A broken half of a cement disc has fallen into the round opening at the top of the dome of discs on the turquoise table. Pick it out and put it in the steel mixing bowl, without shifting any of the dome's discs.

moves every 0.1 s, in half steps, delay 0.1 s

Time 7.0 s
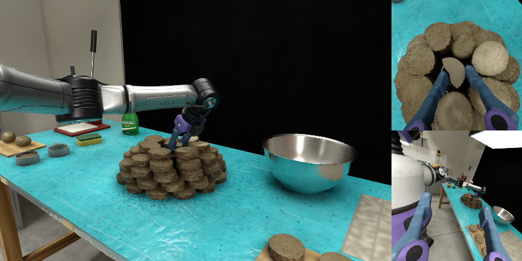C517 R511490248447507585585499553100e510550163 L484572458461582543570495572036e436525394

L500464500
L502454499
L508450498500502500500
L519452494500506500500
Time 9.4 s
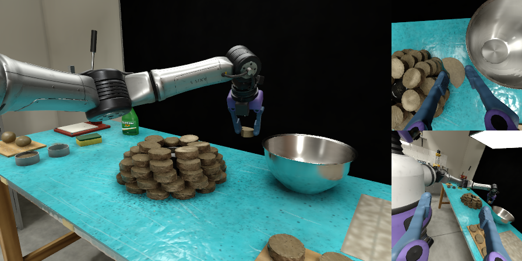C517 R511490248447507585585499553100e510550163 L540554438521588542591499457036e455522389

L556500478497534503500
L556500478497536503500
L559498475497536503500
L563498474497534503500
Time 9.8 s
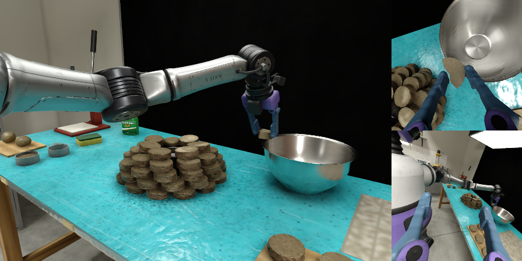C517 R511490248447507585585499553100e510550163 L552554433528590533576500435036e466520385

L565500473497528503500
L562500476499522503500
L547498483
L530498488
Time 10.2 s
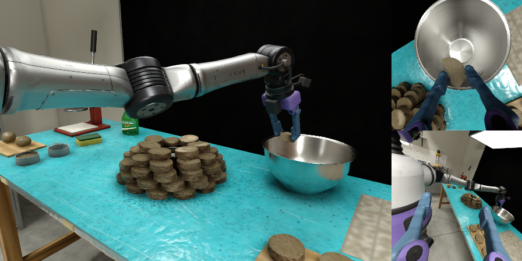C517 R512491248447507585585499553100e510550163 L566554427531592524562500421036e480514375

L513498496
hold
L500500500
hold
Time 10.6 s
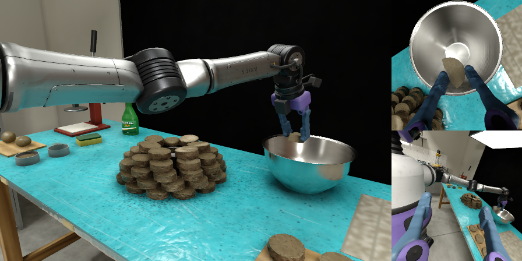C517 R512490248447507585585499553100e510550162 L569554426532592525562500421036e482513374

L500502500
L498518501
L498536501500502500500
L501558502
L501574502
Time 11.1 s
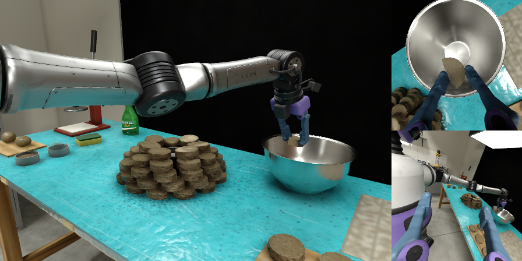C517 R511490248447507585585499553100e510550163 L568560427532592525561500421036e482516373

L502574499
L500566500
L500554500
L500542500
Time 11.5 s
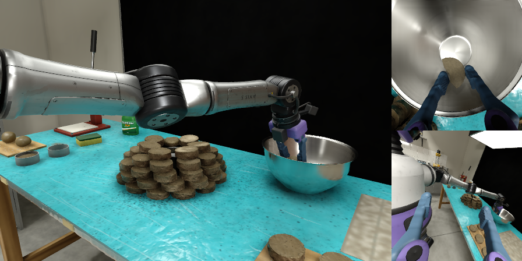C517 R511490248447507585585499553100e510550163 L568575427531592525561500421036e483521370

L500526500
L500514500
L500506500
hold
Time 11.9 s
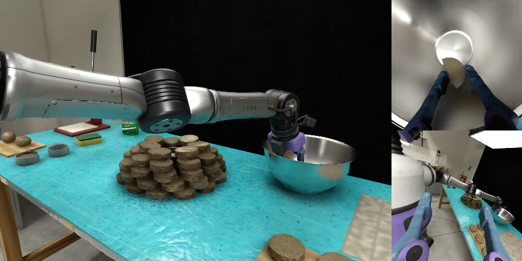C517 R511490248447507585585499553100e510550163 L568581427532592525561500421036e485521368

hold
hold
L500500500500500500515
hold
hold
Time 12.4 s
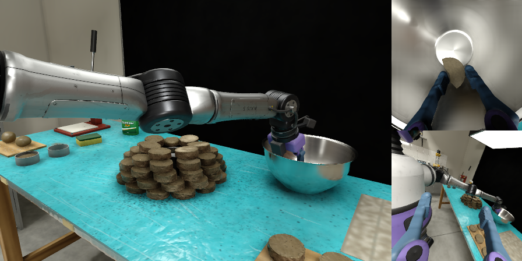C517 R512491248447507585585499553100e510550163 L569581427532592525561500421037e485521368

hold
hold
hold
L498494501
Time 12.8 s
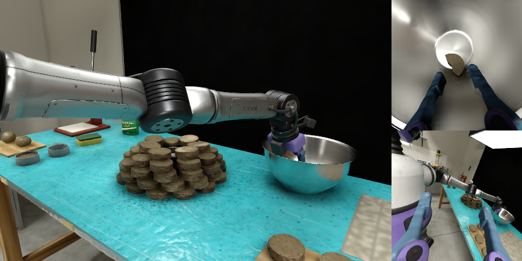C517 R511491248447507585585499553100e510550163 L569581427532592525561500421051e485521368

L497484499
L494466495
L489444493
L484426488501500496500
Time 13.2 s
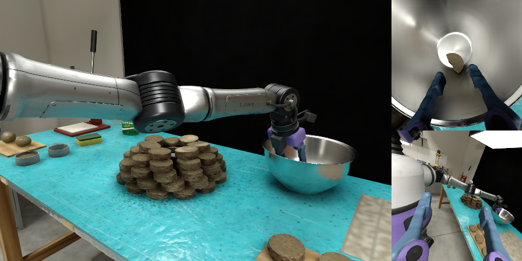C517 R512491248447507585585499553100e510550163 L567573426532591525561501421051e479522374

L478418484505500490500e432514551
L473418481510500486500
L470416478514500483500
L469424476513500481500
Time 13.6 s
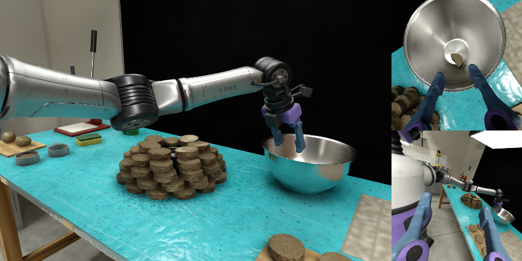C517 R512491248447507585585499553100e510550163 L562555422541586532561501421051e463524385

L475446481507500489500
L486468488503500495500
L496486495
hold
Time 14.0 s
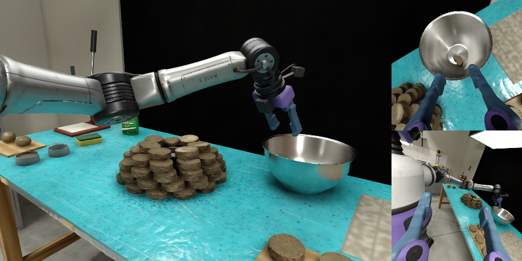C517 R512491248447507585585499553100e510550163 L558547419546582536562500421051e456523388

hold
hold
hold
L500500500
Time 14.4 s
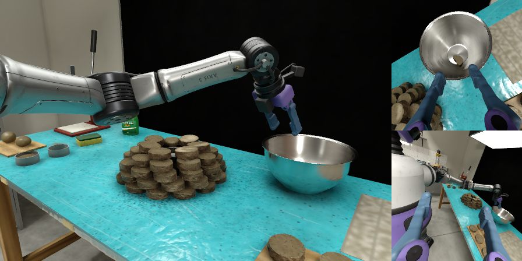C517 R511490248447507585585499553100e510550163 L558547419545582535561500421051e457523388

hold
hold
hold
hold
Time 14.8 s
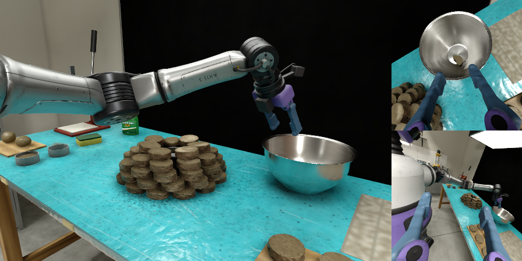C517 R511490248447507585585499553100e510550163 L558547419545582535561500421051e457523388

done
